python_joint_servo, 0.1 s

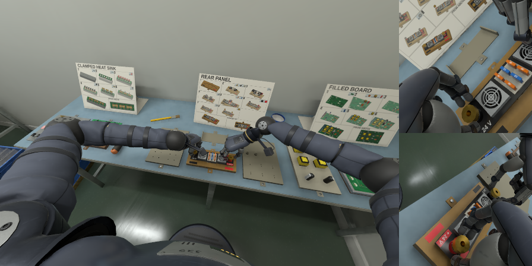R joints 70 35 -90 88 107 -58 -64, 487 -70 861, 1 0 -100, -27 96 -1, 31, tips 15 24 124, 24 70 125, 6 70 125, -10 41 66, -21 39 59. L joints 70 45 -98 118 31 -62 73, 484 110 862, -1 0 -100, -96 28 1, 30, tips 15 -24 124, 24 -70 125, 6 -70 125, -10 -40 66, -21 -39 60. Torso joints 718. Base. Camera 126 15 1427, 64 13 -76, 19 -98 0
right.servo_j([1.227, 0.616, -1.567, 1.530, 1.876, -1.014, -1.125])
right.gripper.move(0.031)
right.move_thumb(0.015, 0.024, 0.124)
right.move_index(0.024, 0.070, 0.125)
right.move_middle(0.006, 0.070, 0.125)
right.move_ring(-0.010, 0.041, 0.066)
right.move_little(-0.021, 0.039, 0.059)
left.servo_j([1.224, 0.782, -1.713, 2.056, 0.543, -1.087, 1.276])
left.gripper.move(0.030)
left.move_thumb(0.015, -0.024, 0.124)
left.move_index(0.024, -0.070, 0.125)
left.move_middle(0.006, -0.070, 0.125)
left.move_ring(-0.010, -0.040, 0.066)
left.move_little(-0.021, -0.039, 0.060)
torso.move(0.718)
base.move(0.000, 0.000, 0.000)

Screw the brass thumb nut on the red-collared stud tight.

right.servo_j([1.249, 0.474, -1.561, 1.326, 1.979, -1.317, -1.574])
right.move_ring(-0.010, 0.041, 0.065)
left.servo_j([1.158, 0.645, -1.643, 2.039, 0.491, -1.494, 1.681])
left.move_thumb(0.016, -0.024, 0.124)
left.move_middle(0.006, -0.069, 0.125)
left.move_ring(-0.010, -0.041, 0.066)
